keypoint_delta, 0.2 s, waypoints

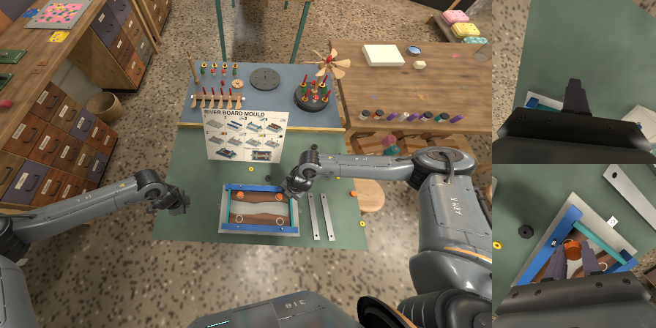R 197 773 177, 0 100 0, 72 0 -69, 29. L -273 754 115, 0 100 0, -21 0 98, 0. Base. Head -12 67. Camera 1706, 0 92 39, 100 0 0

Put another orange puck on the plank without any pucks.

R451499477519500478481500522 L500500500499500504501500495 B500500500
